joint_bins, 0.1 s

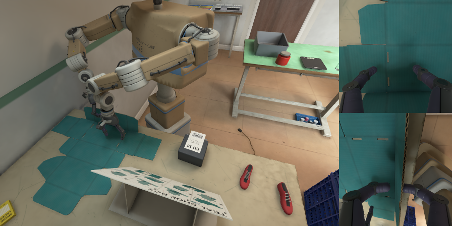R joints 78 25 -98 95 -62 -10 -52, 383 -119 76, 5 26 -96, -87 -46 -17, 19, tips 0 -18 128, 0 18 127. L joints 84 -12 -116 63 -67 -4 -71, 412 42 55, 13 5 -99, 52 -85 2, 76, tips 0 45 146, 0 -48 148. Torso joints 572. Base. Camera 527 646 735, -46 -54 -70, -74 67 -3

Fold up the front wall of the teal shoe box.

128 128 128 128 128 128 128 19 128 129 128 128 126 128 127 143 139 151 125 114 161 151 128 128 128 128 129 128 128 128 128 128
